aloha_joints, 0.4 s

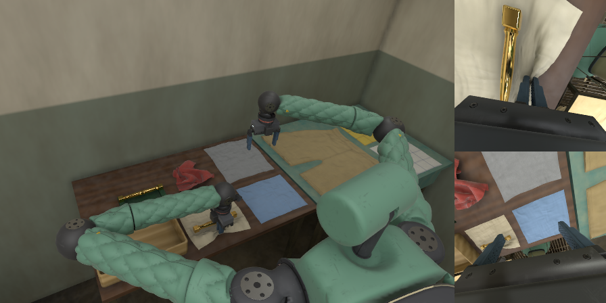R joints 98 38 -84 106 -82 98 -110, 734 -93 260, 0 0 -100, 0 -100 0, 110. L joints 81 51 -94 133 77 -86 2, 539 149 13, 0 0 -100, -99 -15 0, 6. Torso joints 585. Camera -224 486 1073, 72 -32 -62, -35 -93 7
[1.407, 0.885, -1.646, 2.326, 1.347, -1.498, 0.031, 0.06, 1.703, 0.657, -1.472, 1.855, -1.425, 1.711, -1.928, 1.00, 0.585]

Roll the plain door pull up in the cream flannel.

[1.417, 0.887, -1.636, 2.327, 1.363, -1.507, 0.028, 0.05, 1.704, 0.657, -1.472, 1.856, -1.425, 1.711, -1.928, 1.00, 0.585]
